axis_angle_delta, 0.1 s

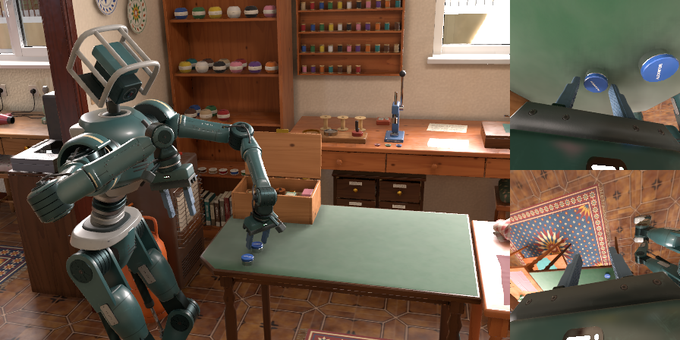R 377 -323 1132, 18 1 -98, -98 0 -18, 49. L 434 137 810, -26 22 -94, -64 -77 -1, 54. Base. Camera 959 -1574 1740, -27 90 -35, 96 27 -5

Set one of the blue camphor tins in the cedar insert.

right position: 0.0 0.0 0.0
left position: 0.0 0.1 -0.7; rotation: -0.17 -0.92 -0.34 0.1
base: 0.0 0.0 0.0
